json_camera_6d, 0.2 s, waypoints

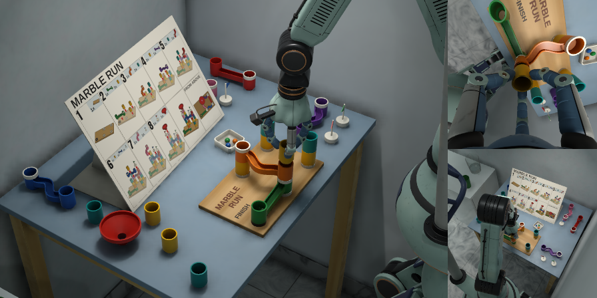R 140 -5 1631, -1 76 65, -5 -64 76, 27, tips 0 -22 144, 18 11 144, -19 10 144. Base. Camera 1202, -1 -76 -65
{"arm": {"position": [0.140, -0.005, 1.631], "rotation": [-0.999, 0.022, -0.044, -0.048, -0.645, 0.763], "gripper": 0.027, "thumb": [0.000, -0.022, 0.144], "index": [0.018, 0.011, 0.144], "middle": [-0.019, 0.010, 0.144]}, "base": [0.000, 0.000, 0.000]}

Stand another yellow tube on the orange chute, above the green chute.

{"arm": {"position": [0.141, 0.002, 1.637], "rotation": [-0.999, 0.021, -0.045, -0.048, -0.645, 0.762], "gripper": 0.012, "thumb": [0.000, 0.003, 0.131], "index": [-0.012, -0.006, 0.123], "middle": [0.013, -0.007, 0.120]}, "base": [0.000, 0.000, 0.000]}
